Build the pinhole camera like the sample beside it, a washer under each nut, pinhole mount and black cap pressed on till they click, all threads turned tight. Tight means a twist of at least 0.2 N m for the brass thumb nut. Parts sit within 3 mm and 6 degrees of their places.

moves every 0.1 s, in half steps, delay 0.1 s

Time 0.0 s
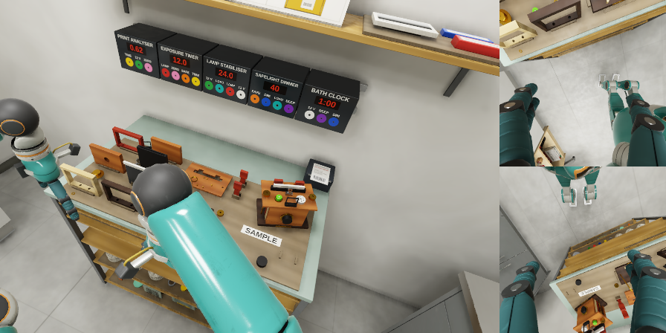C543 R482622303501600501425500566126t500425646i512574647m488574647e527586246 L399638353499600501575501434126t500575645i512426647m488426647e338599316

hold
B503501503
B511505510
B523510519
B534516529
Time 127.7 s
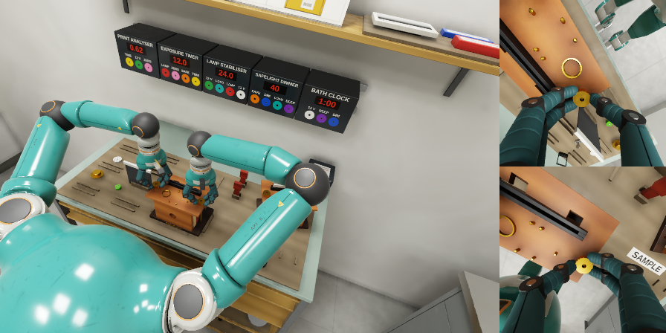C543 R483666383500600501599499516015t500483645i512515646m488516646e545595342 L444667397500600500413500450015t500517645i512485646m488486646e373622415

R500500500500564500500 L501500502500580500500
L501500502500574500500
L501500502500546500500
L502500499
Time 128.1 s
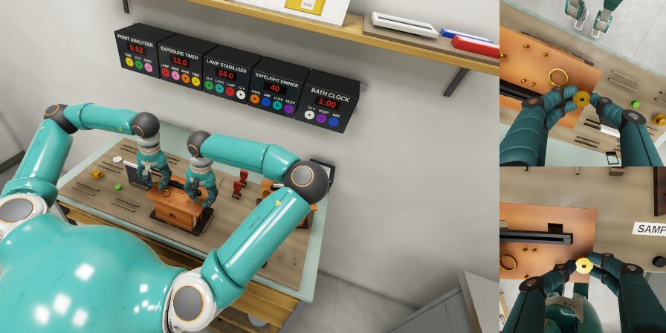C543 R483666383501600501598500478015t500484645i512515646m488516646e544593341 L444667397500600500400500503015t500517645i512485646m488486646e374626416

L502500499500502500500
hold
Rt500509497i500494498m500493498 Lt500491497i500505499m500506498
Rt500503499i500498499m500498499 Lt500497499i500502499m500502499
Rt500499500i500501500m500501500 Lt500501500i500499500m500499500
Rt500498500i500502500m500502500 Lt500502500i500498500m500498500
Rt500497500i500503500m500503500 Lt500503500i500497500m500497500
Rt500497500i500503500m500503500 Lt500503500i500496500m500496500
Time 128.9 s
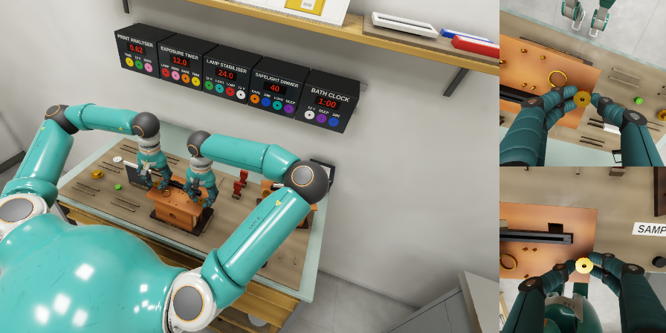C543 R483666383501600501598500479018t500482645i512516646m488517646e544593341 L444667397500600500400500506018t500519646i512484646m488484646e374626416

Ri500503500 Lt500503500i500497500
Lm500497500
Ri500502500m500501500 Li500498500m500498500
Rt500499500m500501500 Lm500498501
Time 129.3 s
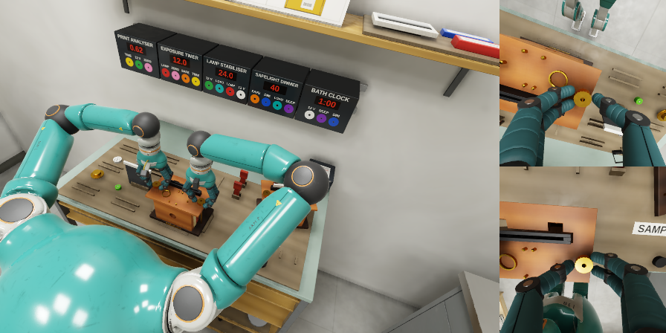C543 R483666383501600501598500479024t500479645i512520646m488520646e544593341 L444667397500600500400500506025t500523646i512480646m488480646e374626416

R500500500500494500500t500498500i500502500m500501500 L500500500500494500500i500498501
R500500500500458500500m500501500e504504502 L500500500500458500500e495486496
R500500500500420500500 L500500500500418500500m500499500
R500500500500402500500m500501500 L499500498500398500500
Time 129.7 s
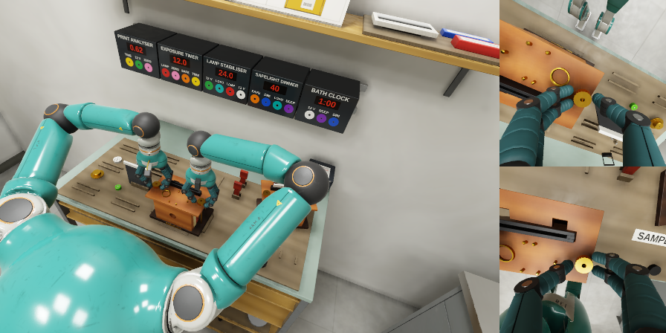C543 R483666383501600501600499499027t500477645i512522646m488521646e544593341 L444667397500600500401500485027t500523646i512478647m488479647e374625416

R502500499500400500500e512522509 L499500498500394500500e492478493
R502500499500398500500 L502500499500392500500
R502500499499398498500 L502500499500394500500
R502500499499398498500e507518510 L502500499500394500500e494476489
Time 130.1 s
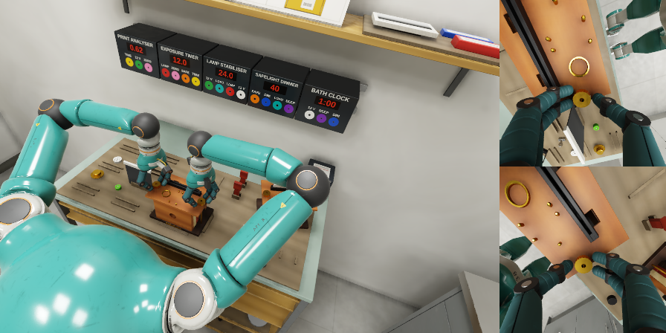C543 R484666383501600501574499567028t500477645i512522646m488522646e547598343 L444667397500600500441500419028t500523646i512478647m488478647e373621415

R500500500500398500500 L500500500500394500500
R502500499500398500500 L500498500500394500500
R503500500499398498500e508518507 L503500500500394500500
R501500502499398498500 L503500500500392500500e496476491
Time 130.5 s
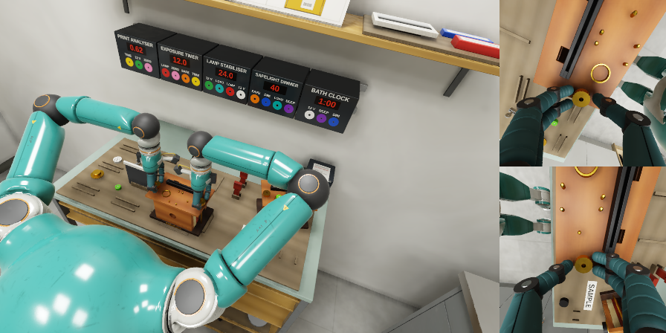C543 R484666383501600501508499600028t500477645i512522646m488522646e549603345 L444667397500600500515500401027t500523646i512479647m488478647e372616413

R500500500500398500500 L500500500500394500500
R500500500498398501500 L500498500500394500500
R503502500499398498500e506520508 L501500502500394500500e498478491
R501500502499398498500 L501500502500394500500
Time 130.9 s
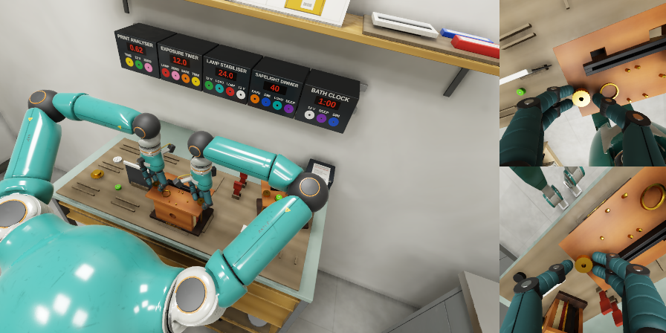C543 R484666383501600501437500578028t500477645i512522646m488522646e550607347 L444667397500600500581500441027t500523646i512479647m488478647e372612411

R501500502500398500500 L500500500500394500500
R501500502500398500500e505518506 L498500501500394500500
R501500502499398498500 L500500503500394500500
R500500500499398498500 L501500502500394500500e496476488
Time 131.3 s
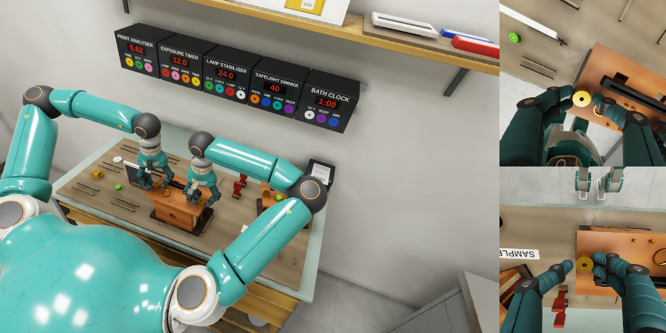C543 R484666383501600502401501514028t500477645i512522646m488522646e551611349 L444667397500600500599500515027t500523646i512479647m488478647e371607409

R500502500499398498500 L500500500500394500500
R500500500500398500500e502516506 L498500501500394500500
R500500503500398500500 L498500501500394500500
R500500503499398498500 L498500501500394500500e501474484
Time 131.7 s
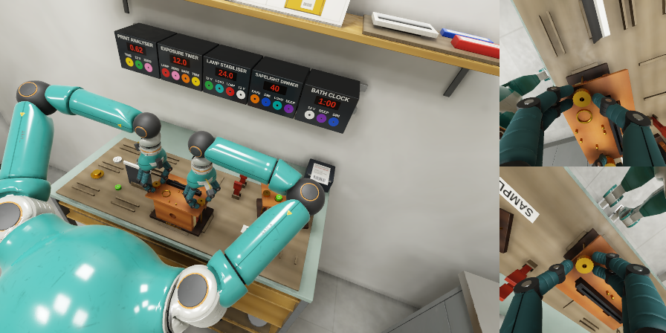C543 R484666383501600502418502442028t500477645i512522646m488522646e551615351 L444667397500600500560500580027t500523646i512479647m488478647e371603407

R500500500499398498500 L500500500500394500500
R500500500497398500500e502514506 L499500498500394500500
R500500500499398498500 L499500498500394500500
R498500501500398500500 L497500500500394500500
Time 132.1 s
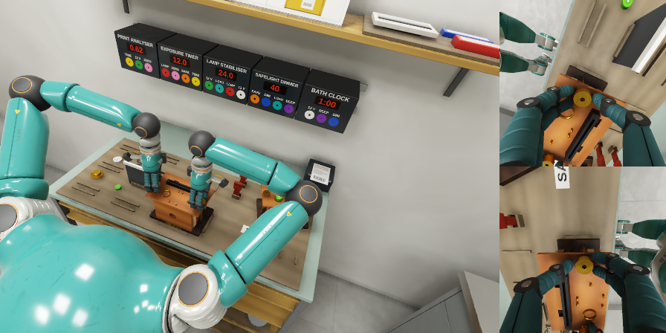C543 R484666383501600501480501402028t500477645i512522646m488522646e552619353 L444667397500600500485500599027t500523646i512478647m488478647e371598404

R497500500500398500500 L498500501500394500500
R500500500499398498500e499518508 L500500500500394500500e504474482
R500500500499404498500 L499500498500400500500
R500500500500440500500 L499498498500436500500
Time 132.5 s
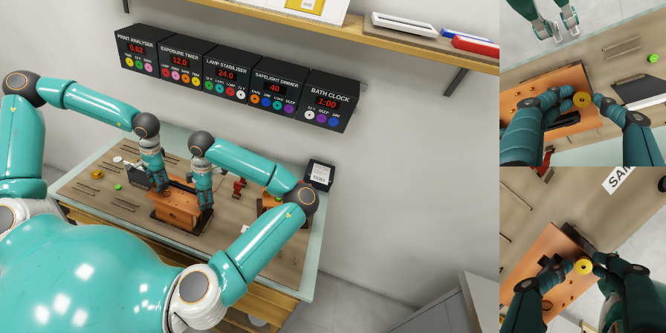C543 R484666383501600501552500415028t500477645i512522646m488522646e551623355 L444667397500600500420500560027t500523646i512478647m488478647e371593401

R500500500500478500500
R500500500500496500500
hold
Rt500503500i500497500m500496500 Lt500495500i500505500m500505500
Rt500504500i500496500
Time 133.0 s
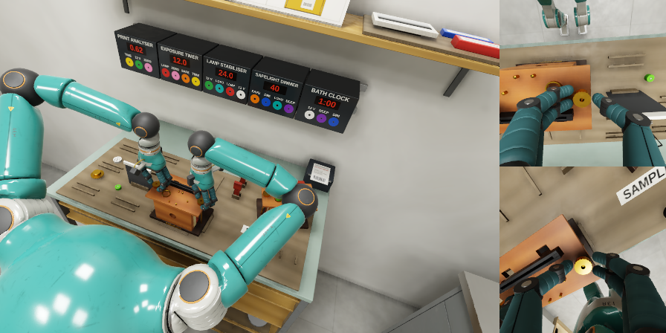C543 R484666383501600501567500426028t500477645i512522646m488522646e551625355 L444667397500600500410500544027t500523646i512479647m488478647e371592400

R498500501i500496500m500496500 L501500502t500495500i500505500m500505500
Rt500504500i500496500m500496500 Lt500498499i500501499m500501499
Rt500502500i500499500m500498500 Lt500494497i500504498m500503498
Rt500505498i500497499m500495498 Lt500490495i500507497m500506497
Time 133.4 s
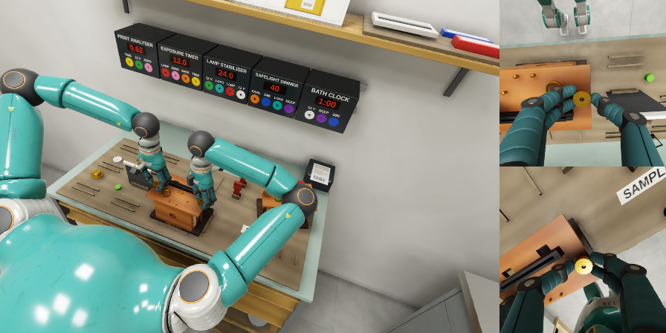C543 R484666383501600501567500426020t500481645i512518646m488519647e551625356 L444667397500600500410500544020t500519646i512483647m488482647e371592400

R500500500500506500500t500504498m500496498 L501500502500506500500t500488495i500509497m500508497
R500500500500542500500t500505498i500496499m500494498 L501500502500542500500
R500500500500580500500e500480493 L503498500500582500500t500489496
R501500502500598500500t500505499 L503498500500602500500e498520514
